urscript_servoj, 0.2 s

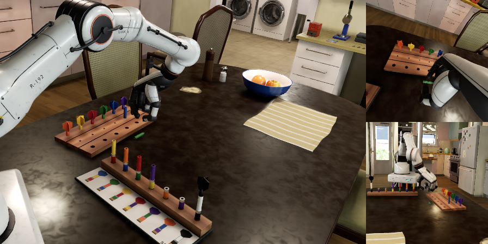R joints -24 53 60 5 88 -106, 604 360 90, -20 -21 -96, -17 97 -18, 13, tips 25 42 155, 25 91 156, 9 61 105, -14 57 94, -30 56 85. Torso joints 460. Camera 102 -638 659, 50 74 -45, 85 -51 11
servoj([-0.4215, 0.9201, 1.0503, 0.0835, 1.5362, -1.8533])
rq_move(231)
set_thumb([0.025, 0.042, 0.155])
set_index([0.025, 0.091, 0.156])
set_middle([0.009, 0.061, 0.105])
set_ring([-0.014, 0.057, 0.094])
set_little([-0.030, 0.056, 0.085])
set_torso([0.460])

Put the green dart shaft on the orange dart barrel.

servoj([-0.4053, 0.9585, 1.0031, 0.1634, 1.5601, -2.0182])
set_thumb([0.025, 0.042, 0.154])
